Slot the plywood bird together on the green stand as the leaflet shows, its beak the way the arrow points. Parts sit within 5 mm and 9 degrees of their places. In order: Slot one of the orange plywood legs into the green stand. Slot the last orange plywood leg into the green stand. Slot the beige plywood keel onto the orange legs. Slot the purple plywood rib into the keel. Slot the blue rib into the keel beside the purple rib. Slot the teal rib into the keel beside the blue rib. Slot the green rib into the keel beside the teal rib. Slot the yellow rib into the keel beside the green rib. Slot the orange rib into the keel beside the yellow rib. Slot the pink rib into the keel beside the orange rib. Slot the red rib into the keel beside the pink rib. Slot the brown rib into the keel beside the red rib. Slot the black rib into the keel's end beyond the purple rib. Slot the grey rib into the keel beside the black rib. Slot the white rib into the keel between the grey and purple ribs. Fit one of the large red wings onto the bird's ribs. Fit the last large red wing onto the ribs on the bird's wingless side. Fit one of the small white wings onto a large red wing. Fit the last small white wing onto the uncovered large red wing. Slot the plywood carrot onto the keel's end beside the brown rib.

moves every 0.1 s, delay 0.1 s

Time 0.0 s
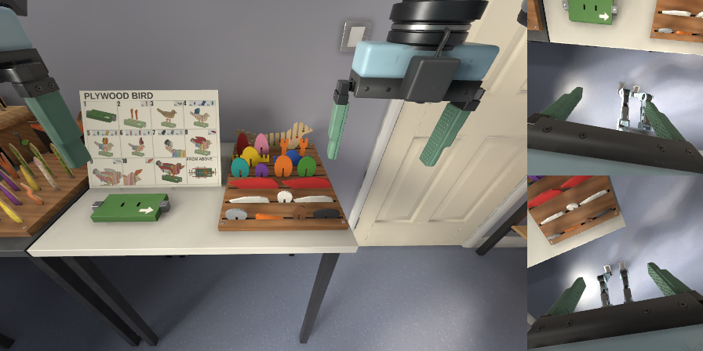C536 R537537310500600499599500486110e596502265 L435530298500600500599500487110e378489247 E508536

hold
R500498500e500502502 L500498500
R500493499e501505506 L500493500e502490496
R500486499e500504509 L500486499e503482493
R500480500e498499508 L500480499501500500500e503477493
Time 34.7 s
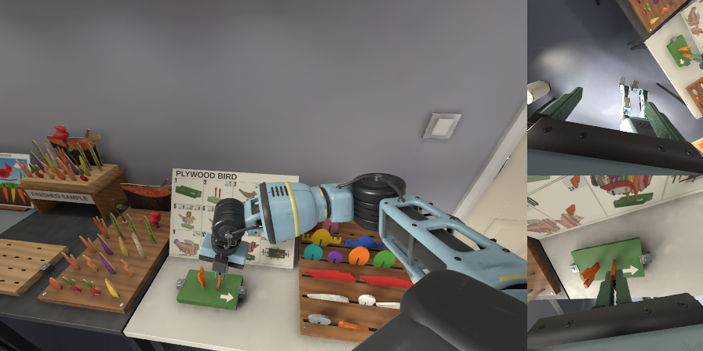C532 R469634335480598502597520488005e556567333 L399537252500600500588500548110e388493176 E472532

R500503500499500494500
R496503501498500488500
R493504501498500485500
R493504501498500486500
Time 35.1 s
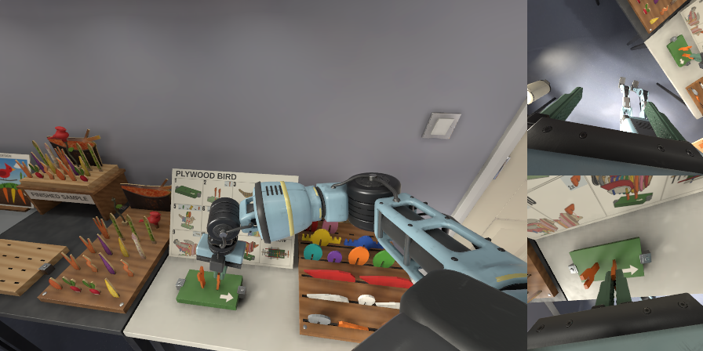C532 R468635335486599501598514488005e551566333 L399537252500600500588501548110e387493176 E472532

R495503500499500491500
R498502500
R500503500
R500504500
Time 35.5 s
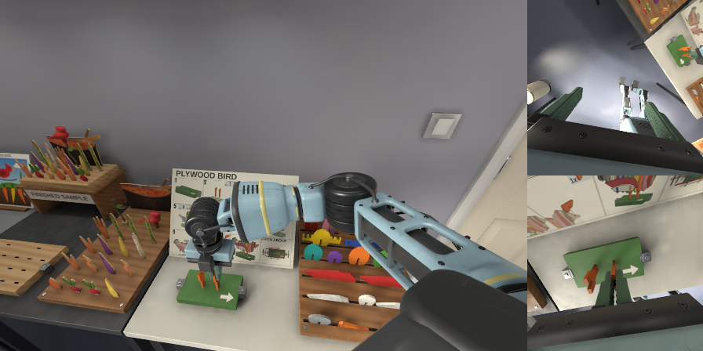C532 R466636335500600499599500488005e541566331 L399537252500600500588500548110e387493176 E472532

R500504500
R500502500
R500501500
hold
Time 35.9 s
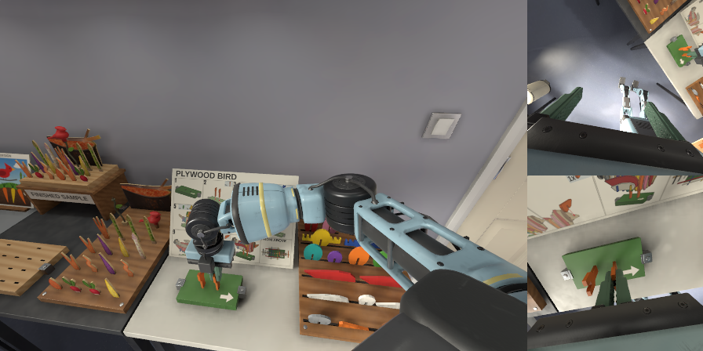C532 R466637335500600499599500488005e541567331 L399537252500600500588500548110e387493176 E472532

hold
R500501500500500500510
R500501500500500500504
hold
hold
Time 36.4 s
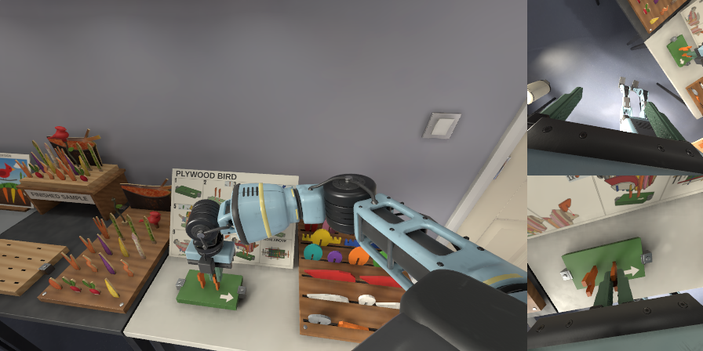C532 R466638335500600499599500488009e541567331 L399537252500600500588500548110e387493176 E472532

R500495500
R500486500e501489503
R500479500
R501476500
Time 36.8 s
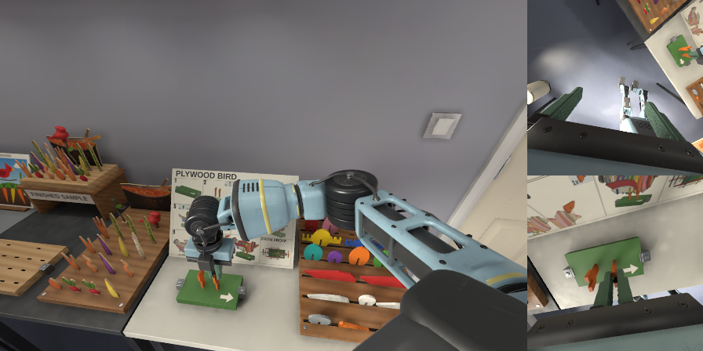C532 R466634335500600500599500488009e541564332 L399536252500600500588500548110e387493176 E472532

R509476504500503500500
R523479509500509500500
R536483513500513500500
R545486516500516500500
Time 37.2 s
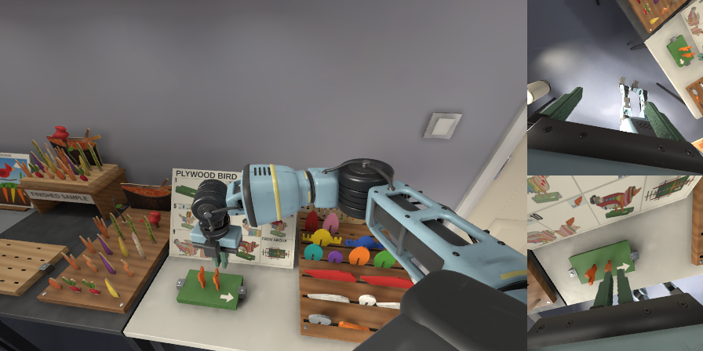C532 R473624337500600500598500479009e547559333 L399536252500600500588500548110e388493176 E472532

R549489517500517500519
R550491518500518500500
R550492518500518500500
R550492518500518499500
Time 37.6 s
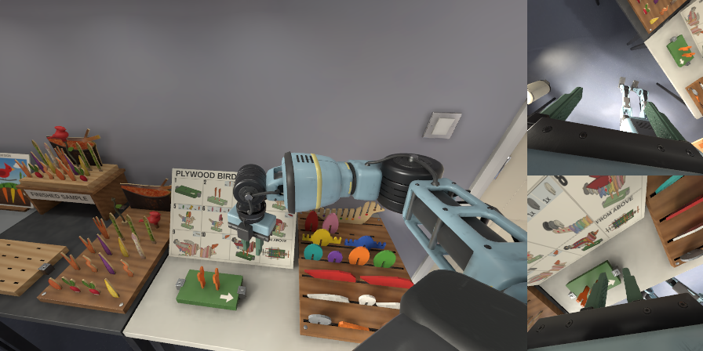C532 R494619345499600500589501455028e567556334 L399536252500600500588500548110e387493176 E472532

R550492518500518499500
R550493519500518500500e541492487
R549494519500518500500
R548494520499518500500
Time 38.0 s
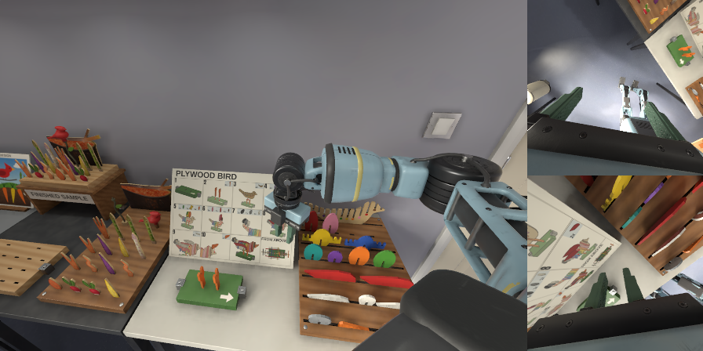C532 R515616353499600501574501432028e586554329 L399537252500600500588500548110e387493176 E472532

R547495522499518500500
R546495525500518499500
R545496526500518499500
R543496528500518500500
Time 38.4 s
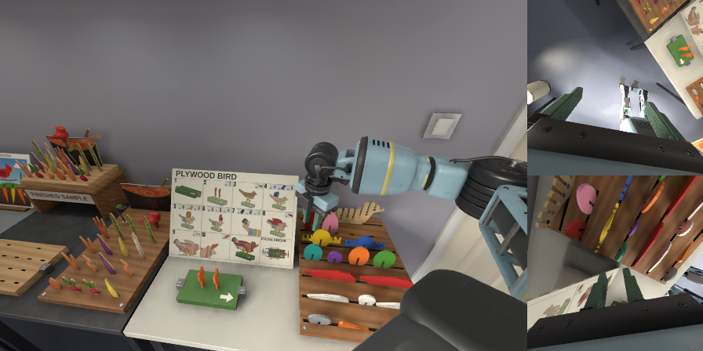C532 R536614363500600500552500415028e600553323 L399537252500600500588500548110e387493176 E472532

R542497530500518500500
R540498533500518500500
R538499535500518499500e500496500
R536500537501518499500
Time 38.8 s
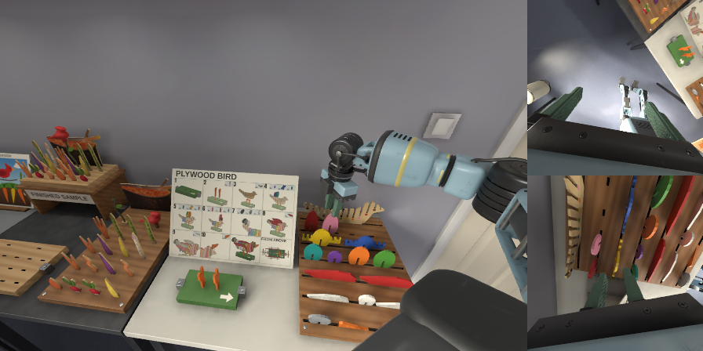C532 R554613377499600499527499404028e605553320 L399537252500600500588500548110e387493176 E472532

R535500538501518500500
R534503537500517500500
R531505534500516500500
R525507529501513499500
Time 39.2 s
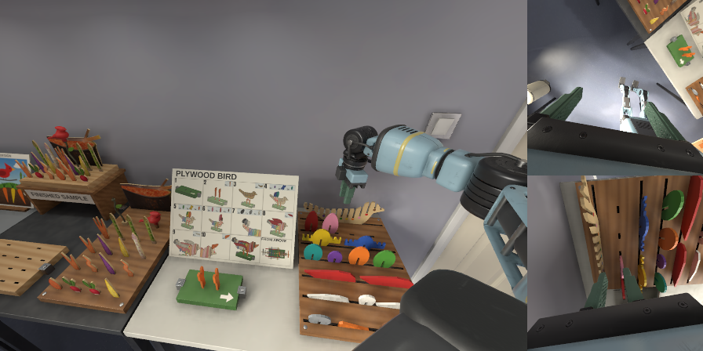C532 R569613393500600499501499400028e601552322 L399537252500600500588500548110e387493176 E472532

R518510521501509499500
R510512513500505499500
R505510506500503500500
R501507502
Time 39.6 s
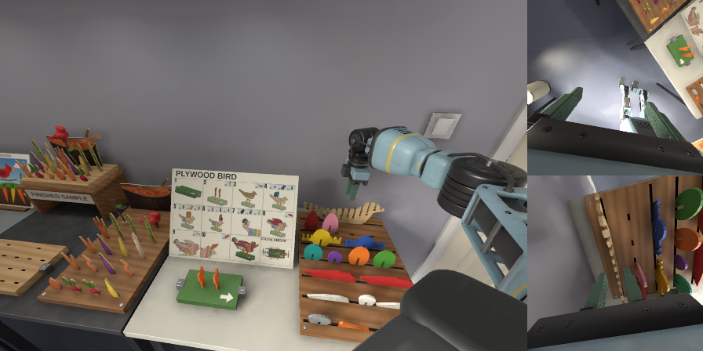C532 R576617401500600499488499401028e594554326 L399537252500600500588500548110e387493176 E472532

R500504500
R499502500
hold
hold
hold
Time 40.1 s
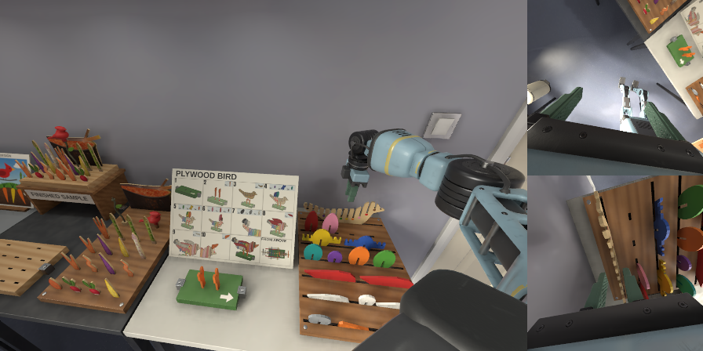C532 R576619401500600500487500401028e593555326 L399537252500600500588500548110e387493176 E472532

hold
R500508500
R501515501
R501519501
R500520500
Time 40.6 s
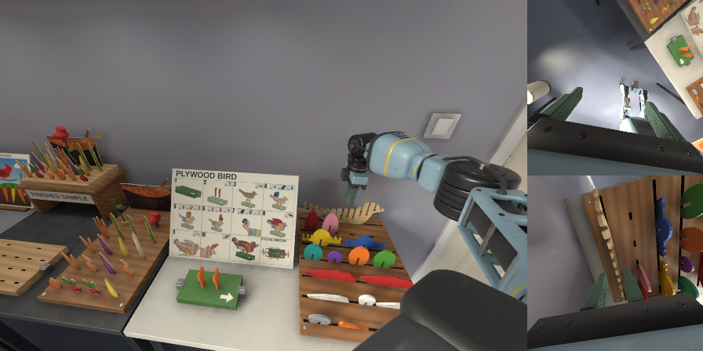C532 R576622401500600500488500401028e592557327 L399537252500600500588500548110e387493176 E472532

R500520500
R500520500
R499520500
R500520500
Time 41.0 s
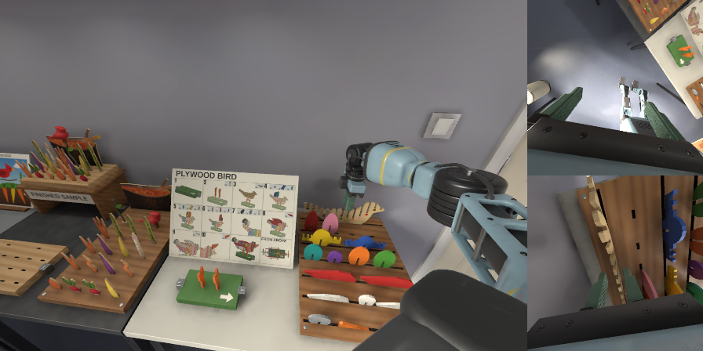C532 R577631401500600500487500401028e590560327 L399537252500600500588500548110e387493176 E472532

R501516500
R500511500
R499507500
R499504500
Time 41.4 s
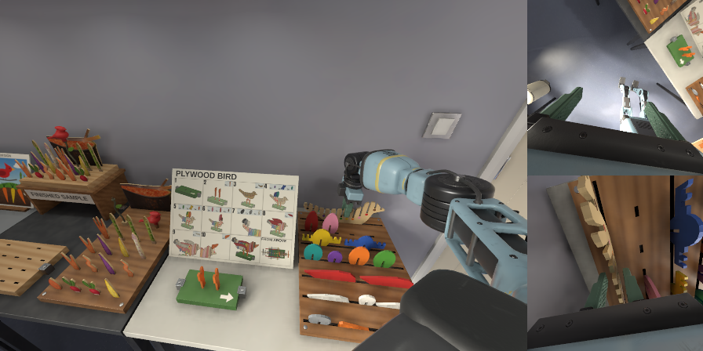C532 R577638401500600500488500401028e588564327 L399537252500600500588500548110e387493176 E472532

R500501500
hold
R501500500500500500472
R500500500
hold
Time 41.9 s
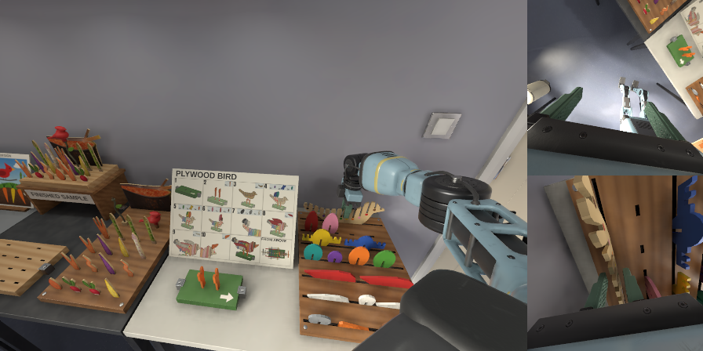C532 R577639401500600500488500401027e588564327 L399537252500600500588500548110e387493176 E472532

hold
hold
hold
R500499500
R500494500
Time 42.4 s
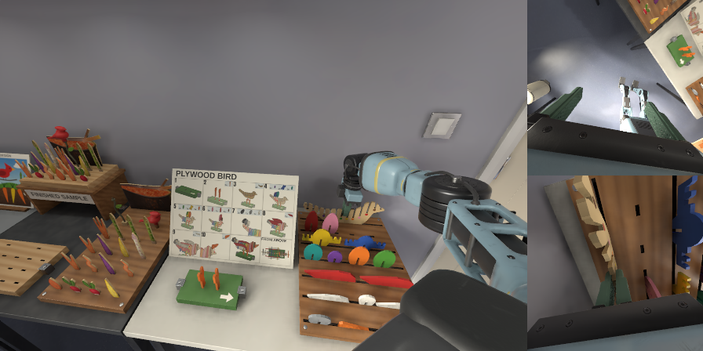C532 R576639401500600500488500401005e588564327 L399537252500600500588500548110e387493176 E472532

R500488500
R501483500
R501480500
R500470500
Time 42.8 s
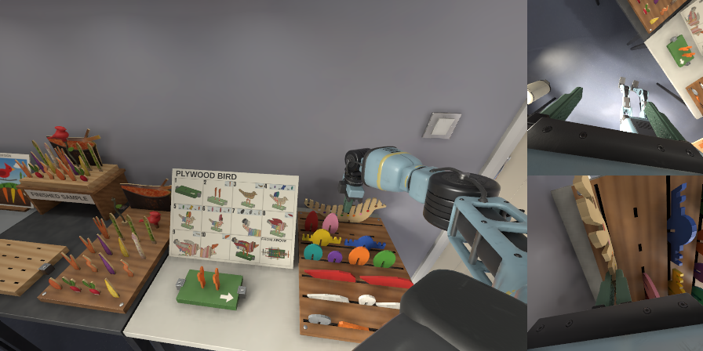C532 R577633401500600500488500401005e589562327 L399537252500600500588500548110e387493176 E472532

R500460500
R500450500
R500446499500500499500
R498444498e505475498
